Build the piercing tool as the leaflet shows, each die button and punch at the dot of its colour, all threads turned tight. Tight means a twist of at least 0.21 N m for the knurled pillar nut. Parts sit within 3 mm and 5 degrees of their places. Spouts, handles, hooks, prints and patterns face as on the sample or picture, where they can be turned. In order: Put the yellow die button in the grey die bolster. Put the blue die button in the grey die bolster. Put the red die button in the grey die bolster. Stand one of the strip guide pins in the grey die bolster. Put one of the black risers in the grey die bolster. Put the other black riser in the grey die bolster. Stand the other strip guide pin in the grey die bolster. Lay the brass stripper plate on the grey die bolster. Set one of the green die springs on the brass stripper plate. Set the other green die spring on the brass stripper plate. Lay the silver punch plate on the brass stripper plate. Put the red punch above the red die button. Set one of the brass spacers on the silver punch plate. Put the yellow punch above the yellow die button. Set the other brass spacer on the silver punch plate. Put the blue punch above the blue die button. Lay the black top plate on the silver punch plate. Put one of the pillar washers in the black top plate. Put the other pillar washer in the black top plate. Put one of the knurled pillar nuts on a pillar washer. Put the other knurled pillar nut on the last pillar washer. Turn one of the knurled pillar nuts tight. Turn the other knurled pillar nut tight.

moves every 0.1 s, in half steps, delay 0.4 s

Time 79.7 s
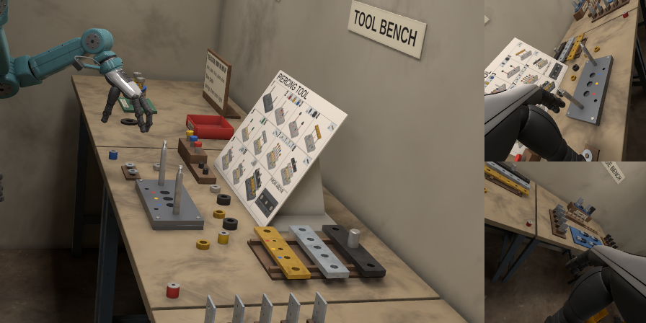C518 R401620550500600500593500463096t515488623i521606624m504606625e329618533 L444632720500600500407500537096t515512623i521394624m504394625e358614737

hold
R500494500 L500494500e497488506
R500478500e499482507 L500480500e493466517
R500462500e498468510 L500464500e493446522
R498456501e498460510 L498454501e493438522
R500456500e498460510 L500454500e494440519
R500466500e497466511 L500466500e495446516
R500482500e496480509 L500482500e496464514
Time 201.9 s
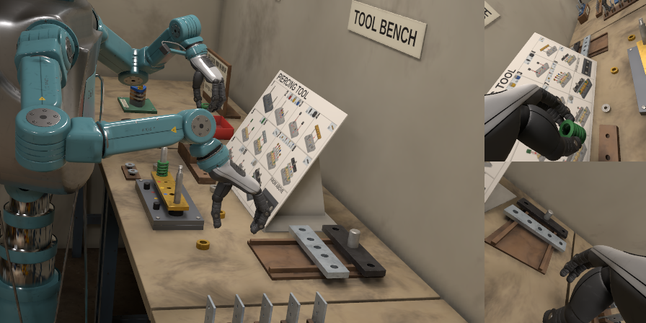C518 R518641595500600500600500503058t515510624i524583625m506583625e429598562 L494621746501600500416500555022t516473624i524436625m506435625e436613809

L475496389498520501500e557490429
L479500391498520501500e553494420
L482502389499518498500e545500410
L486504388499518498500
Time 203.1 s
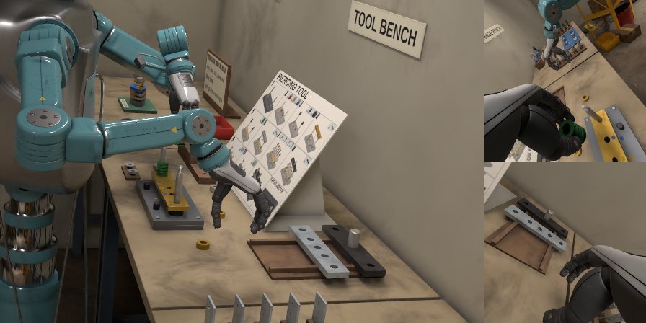C518 R518641595500600500600500503058t515510624i524583625m506583625e429598562 L483621675500600501445500584022t516473624i524436625m506435625e471608761

hold
Lt500487497
hold
hold
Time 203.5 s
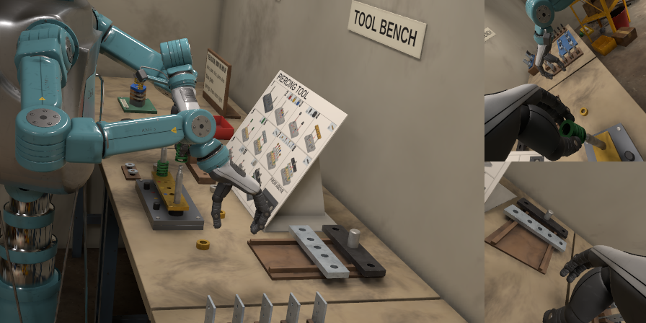C518 R518641595500600500600500503058t515510624i524583625m506583625e429598562 L485626660500600501448499585022t516473624i524436625m506435625e472606748

L500508500
L497522499
L497536499
L500544500
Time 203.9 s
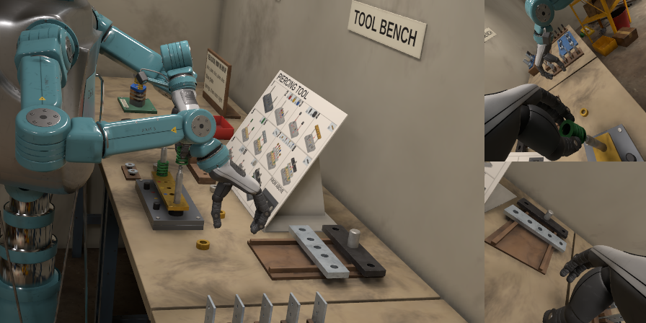C518 R518641595500600500600500503058t515510624i524583625m506583625e429598562 L486626660500600500448500585022t515473624i524436625m506435625e472606748

L501556502
L500568500
L500566500
L500558500
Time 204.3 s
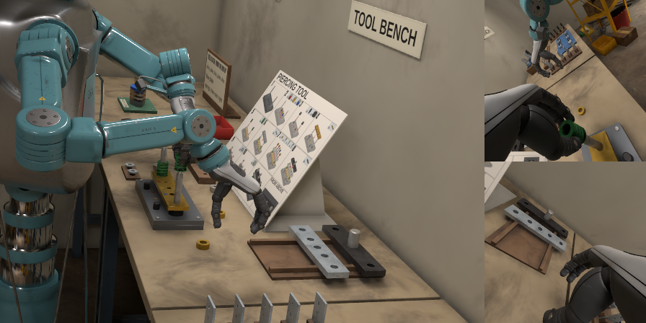C518 R518641595500600500600500503058t515510624i524583625m506583625e429597562 L485632660500600500448500585022t515473624i524436625m506435625e471609749

L502548499
L500536500
L500520500
hold
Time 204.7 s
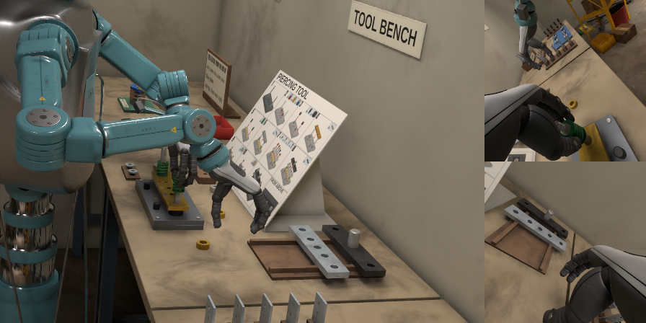C518 R518641595500600500600500503058t515510624i524583625m506583625e429597562 L485645660500600500448500585022t515473624i524436625m506436625e467615751

hold
Lt500491498i499504499m500504498
Lt500498500i500501500m500501500
Lt500501500i500499500m500499500
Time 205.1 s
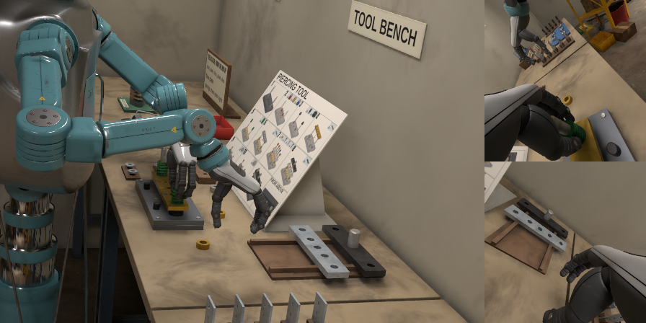C518 R518641595500600500600500503058t515510624i524583625m506583625e429597562 L485651660500600500448500585023t515474624i524436625m506436625e465619752

Lt500501500i500498500m500498500
Lt500502500i500498500m500498500
Lt500502500i500497500m500497500
Lt500505500i500495500m500494500
Lt500503500i500495500
Li500496500
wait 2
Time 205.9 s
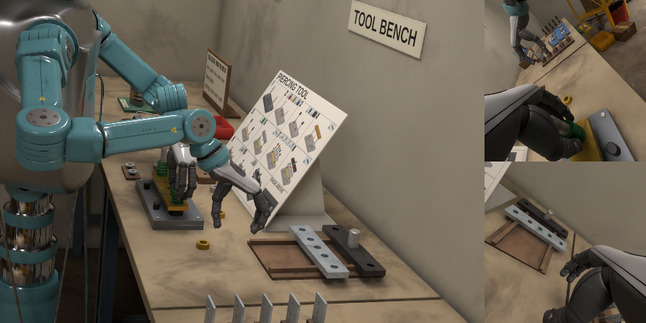C518 R518641595500600500600500503058t515510624i524583625m506583625e429598562 L485652660500600500448500585028t515476625i524433625m506433625e465619752

L500498500
L500492500
L500476500
L500456500
L500438500
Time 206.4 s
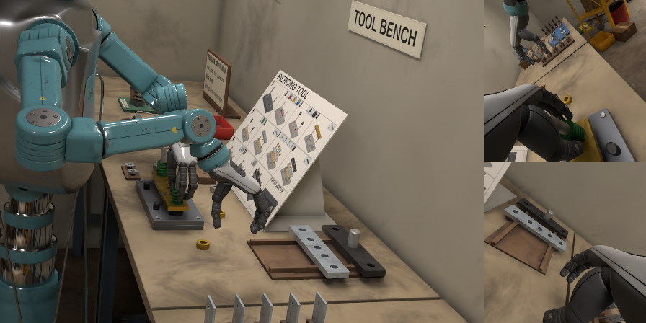C518 R518641595500600500600500503058t515510624i524583625m506583625e429597562 L485652660500600500448500585036t515479625i524428625m506428625e465619752

L500424500
L500414500
L500414513500498500500t500499500i500501500m500501500e526454498
L503438553500492500500
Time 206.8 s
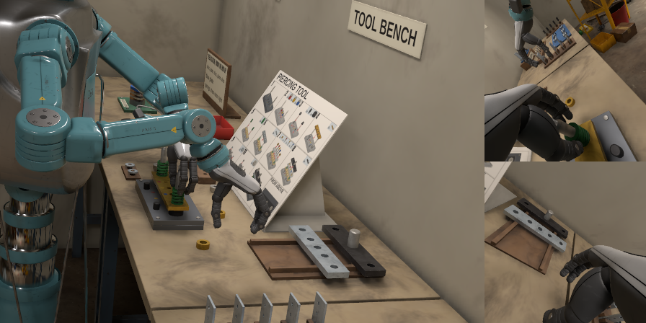C518 R518641595500600500600500503058t515510624i524583625m506583625e429597562 L485647660500600500448500585036t515479625i524428625m506428625e466617751

L507468589500486500500
L509486606500484500500t500499500
L508496609500484500500
L509504611501482502500
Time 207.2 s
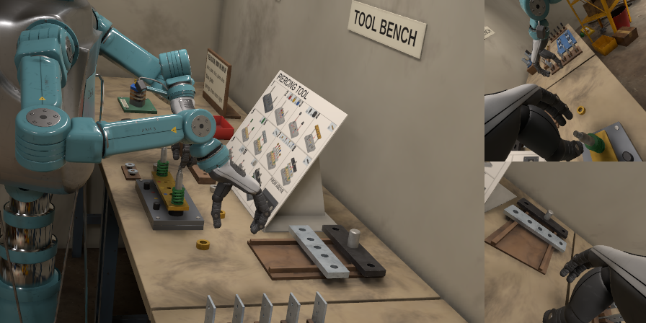C518 R518641595500600500600500503058t515510624i524583625m506583625e429598562 L485629661500600500447500585036t515479625i524428625m506428625e471609749

L509510611503482501500
L508512609502482499500
L508514609500482500500
L508516609501480502500
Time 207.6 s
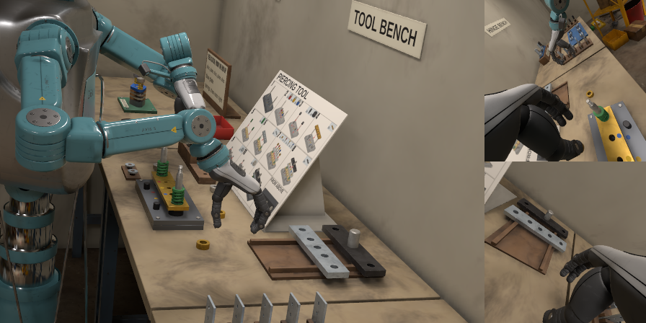C518 R518641596500600500600500503058t515510624i524583625m506583625e428598562 L487624682501600499438501579034t515478625i524429625m506429625e469609767

L509518606501482502500
L509516602500484500500
L508512591502486499500
L504508568
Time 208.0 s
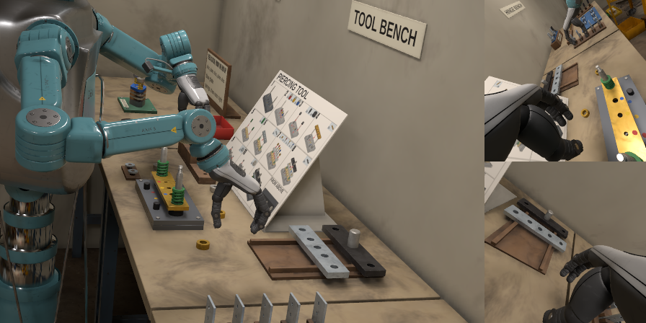C518 R518641595500600500600500503058t515510624i524583625m506583625e428598562 L488627705501600499428501570034t515478625i524429625m506429625e460611788

L503506544
L502504521501498502500
hold
L500500500500500500500
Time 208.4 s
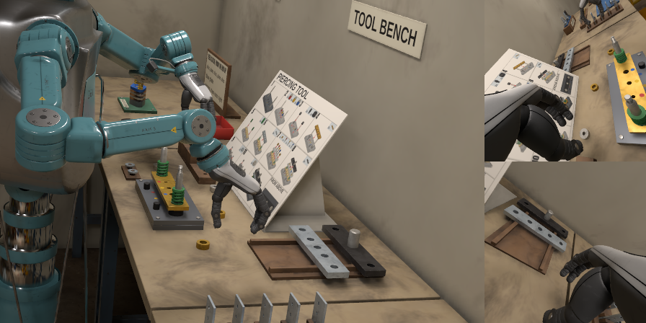C518 R518641596500600500600500503058t515510624i524583625m506583625e428597562 L489630727501600499420501560034t515478625i524429625m506429625e445608806

hold
L500500500
B500499502
B500495511
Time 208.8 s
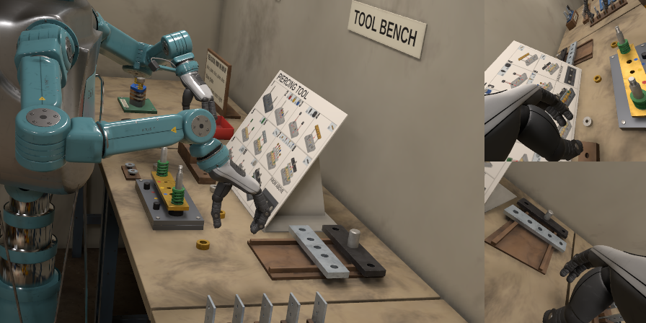C518 R518641595500600500600500503058t515510624i524583625m506583625e428598562 L490631733500600500419500559034t515478625i524429625m506429625e441607810

B501488527
B502481543
B503475555
B503472563
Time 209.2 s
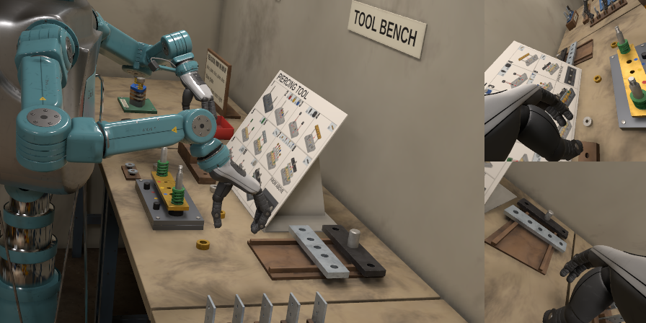C518 R519641596500600500600500504058t515510624i524583625m506583625e429598562 L489631733501600500419501559034t515478625i524429625m506429625e440607810

B504471566
B504471565
B503474559
B502478550
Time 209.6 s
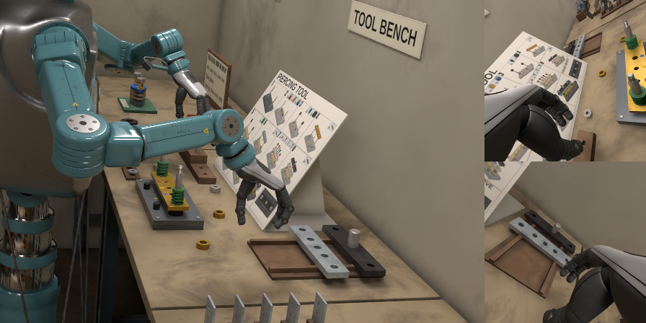C518 R533641606500600500598500518058t515510624i524583625m506583625e445598560 L484631738501600500412501547034t515478625i524429625m506429625e427607807

B502484536
B501492520
hold
hold
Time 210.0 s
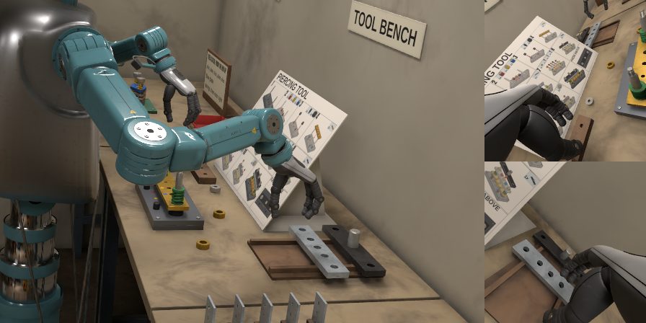C518 R550641622500600500593500536058t515510624i524583625m506583625e473598561 L476631742501600500404501529034t515478625i524429625m506429625e406607800

hold
hold
hold
hold
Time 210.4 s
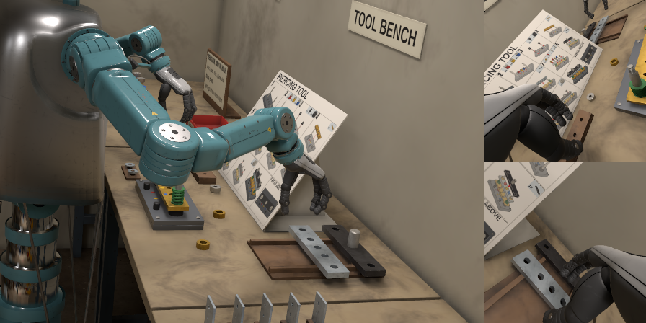C518 R553641628500600500591500541058t515510624i524583625m506583625e483598563 L474631744501600500403501524034t515478625i524429625m506429625e399607796

R515514499500504500500
R534528496500510500500
R546542494500516500500
R551550493500518500500
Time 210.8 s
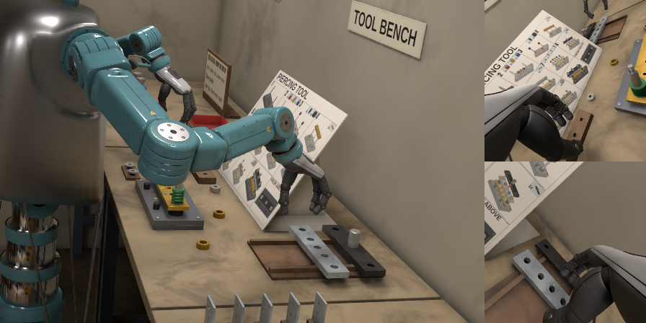C518 R553641628500600500591500541058t515510624i524583625m506583625e483598563 L474631744501600500403501524034t515478625i524429625m506429625e399607796

R540544495500514500500
R528532497500508500500
R514516497
R504506500
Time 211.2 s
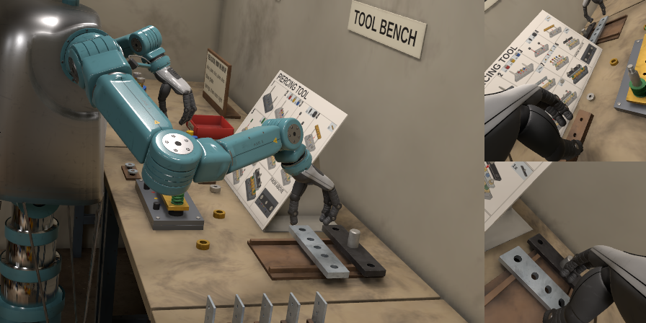C518 R561648627500600500594500533058t515510624i524583625m506583625e485603567 L474631744501600500403501524034t515478625i524429625m506429625e399607796

hold
hold
R501512506
R502526512
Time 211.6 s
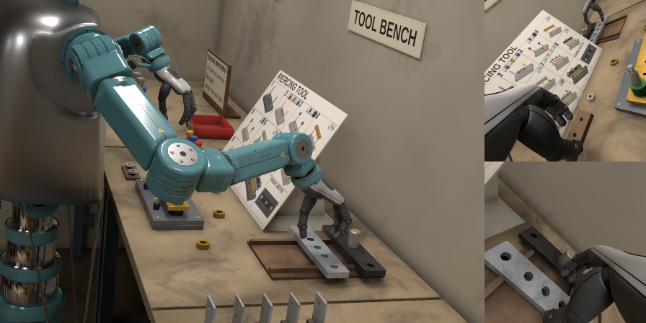C518 R566653626500600500596500528058t515510624i524583625m506583625e487609572 L474631744501600500403501524034t515478625i524429625m506429625e399607796

R503536514
R502536512
R500532509
R499526503
R500516500
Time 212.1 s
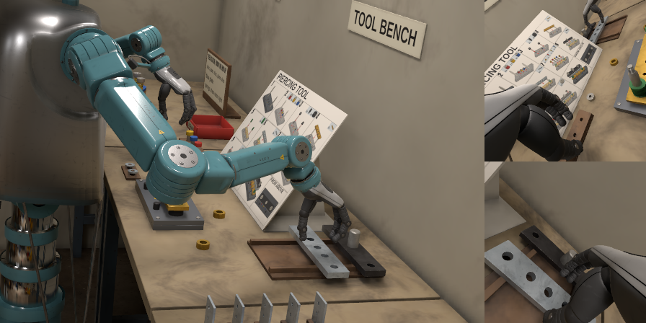C518 R566656628500600500596500528058t515510624i524583625m506583625e487610574 L474631744501600500403501524034t515478625i524429625m506429625e399607796

hold
hold
Rt500503500i500497500m500497500
Rt500506500i500495500m500495500
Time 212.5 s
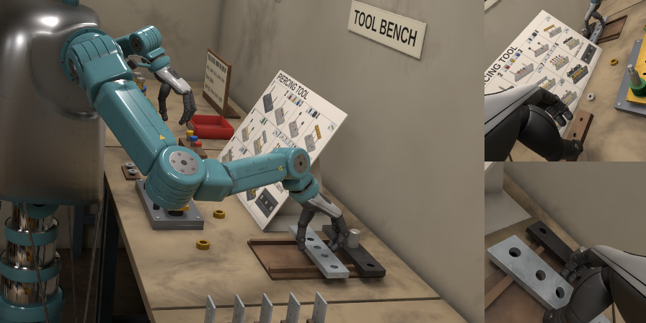C518 R566663629500600500596500528058t515510624i524583625m506583625e487614576 L474631744501600500403501524034t515478625i524429625m506429625e399607796

Ri500495500m500495500
Rt500505500i500495500m500495500
Rt500504500i500495500m500495500
Rt500503500i500498500m500499500
Rt500512498i500495499m500495498
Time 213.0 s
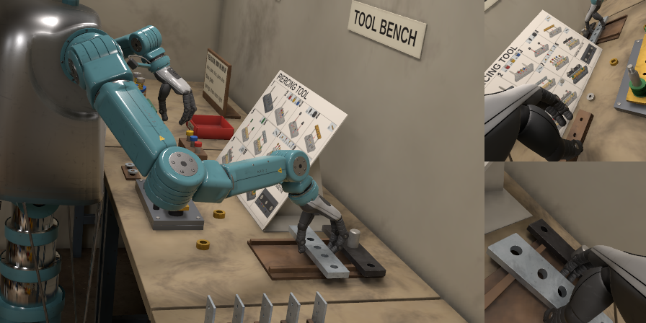C518 R566664629500600500596500528053t515513624i524581625m506581625e486614576 L474631744501600500403501524034t515478625i524429625m506429625e399607796

Rt501521496i499491498m500491497
Rt502523495i499489498m500489497
Rt502524495i499487498m500487497
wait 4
R500496500 L500498500
R500488500e498494501 L500490500e499494498
R500476500e497484504 L500478500e497484495
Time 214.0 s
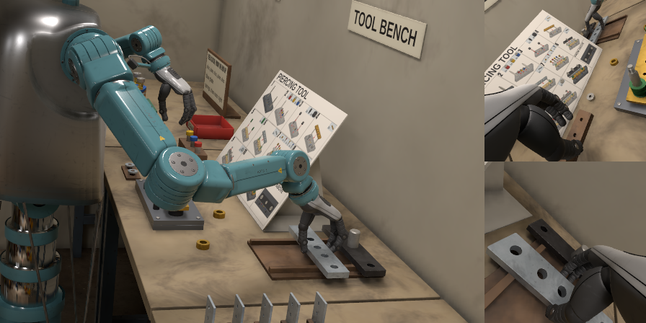C518 R566664629500600500596500528044t516517624i524577625m507577625e486614576 L474631744501600500403501524034t515478625i524429625m506429625e399607796

R500462500501502497500e496474505 L497470499e494472494
R503446501e496464505 L496462500e494464494
R501434502e497458504 L497454499e496460493
R501428502e499454503 L498446501e499456494
R498436501e499456503 L498448501e497456495
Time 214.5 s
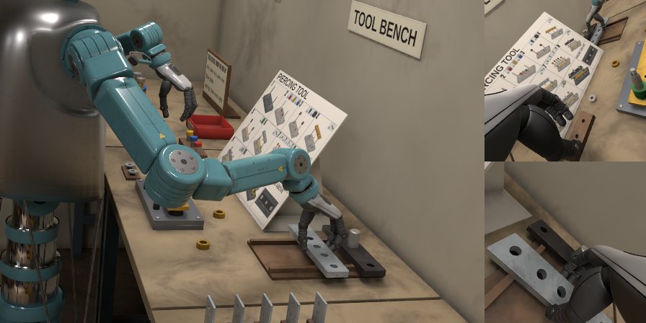C518 R566662629499600500596501528044t516517625i524577625m507577625e486613577 L474627744501600500403501524034t515478625i524429625m506429625e399605796

R498448501e498458505 L498454501e495458496
R500450500e498460505 L498460501e494458494
R500450500e498458505 L500458500e495458496
R498448501e497458504 L500458500e495458496
